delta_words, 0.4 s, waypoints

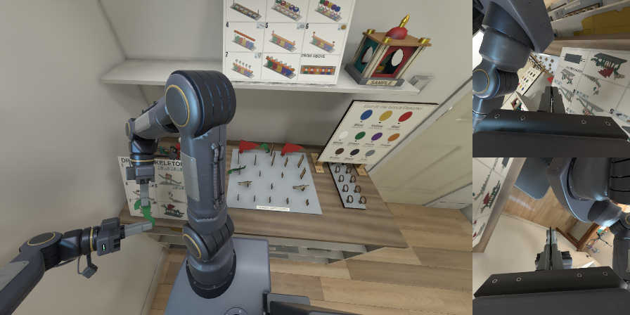R -291 473 219, -4 73 -68, 58 -54 -61, 3. L -289 537 165, 81 41 41, -58 54 61, 3. Base. Head -86 49. Camera 761, 0 76 65, 100 0 0

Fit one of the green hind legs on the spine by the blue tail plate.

R right 0 tipaway 0 close 3 L right 1 tipaway 0 open 15 B500500500 E500500
